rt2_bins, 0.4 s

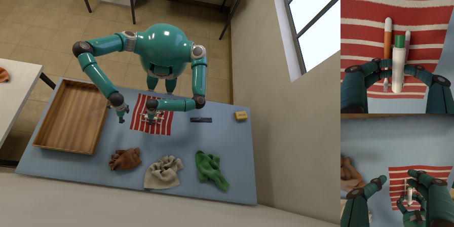R 529 -181 152, -1 0 -100, -100 -1 1, 45, tips 0 -32 145, 12 30 146, -12 30 146. L 473 -14 30, 1 0 -100, 100 -2 1, 17, tips 0 19 129, 12 -15 130, -12 -15 130. Base. Camera 864 63 1117, -38 5 -92, -12 99 10

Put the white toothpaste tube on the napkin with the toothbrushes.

0 128 128 128 128 128 128 165 128 128 128 128 128 128 128 128 128 127 128 118 128 128 128 251 128 128 128 128 128 128 128 128 128 128 128 128
